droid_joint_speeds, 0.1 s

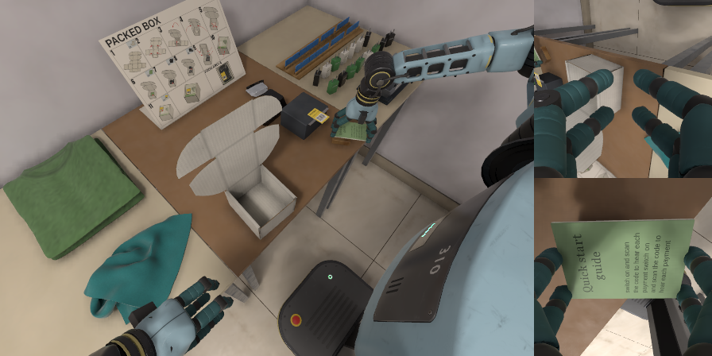R joints 86 84 -107 116 -100 70 2, 388 -363 56, 2 2 -100, -85 -53 -3, 95, tips 19 -56 131, 19 55 132, -19 56 132, -19 -55 131. L joints 96 106 -99 137 -58 71 114, 298 237 201, 0 -63 -77, 0 77 -63, 15, tips 19 16 131, 19 -15 131, -19 -16 131, -19 16 131. Torso joints 700. Base. Camera 209 185 654, 37 -35 -86, -72 -70 -2

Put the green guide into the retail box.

[0.25, 0.13, 0.35, 0.16, 0.29, 0.57, 0.06, 0.28, 0.000, 0.000, 0.000, 0.000, 0.000, 0.000, 0.000, 0.000, 0.000, 0.000, 0.000, 0.000, 0.00, -0.01, 0.00, 0.00, 0.00, 0.00, 0.00, 0.86, 0.000, 0.000, 0.000, 0.000, 0.000, 0.000, 0.000, 0.000, 0.000, 0.000, 0.000, 0.000, 0.000, 0.000, 0.000, 0.00]
